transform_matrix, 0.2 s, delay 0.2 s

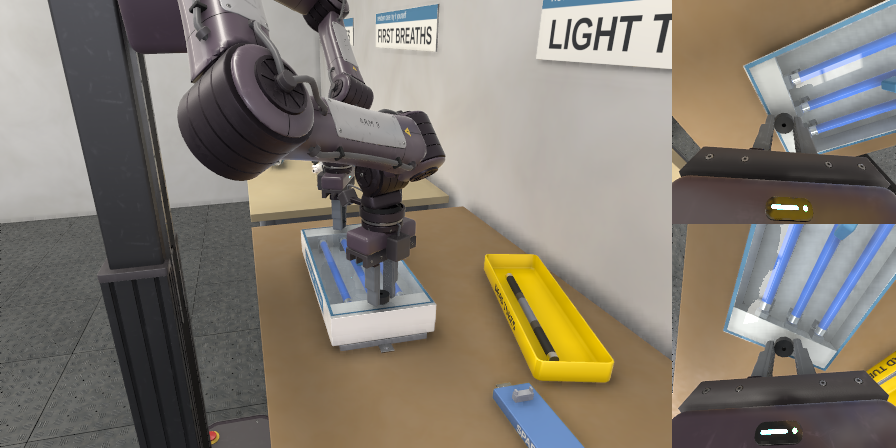R 292 -200 87, 0 0 -100, 87 50 0, 26. L 291 131 86, 0 0 -100, -45 -89 0, 26. Base. Camera 98 -844 483, 17 91 -38, 98 -20 -3
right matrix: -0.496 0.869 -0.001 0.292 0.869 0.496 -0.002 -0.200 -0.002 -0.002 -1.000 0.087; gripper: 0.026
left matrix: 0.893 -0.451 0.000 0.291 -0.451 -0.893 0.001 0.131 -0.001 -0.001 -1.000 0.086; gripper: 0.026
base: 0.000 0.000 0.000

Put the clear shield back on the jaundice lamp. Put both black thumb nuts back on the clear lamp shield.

right matrix: -0.053 0.999 0.007 0.292 0.999 0.053 -0.002 -0.199 -0.002 0.007 -1.000 0.086; gripper: 0.000
left matrix: 0.601 -0.799 -0.001 0.292 -0.799 -0.601 0.001 0.131 -0.002 0.000 -1.000 0.085; gripper: 0.000
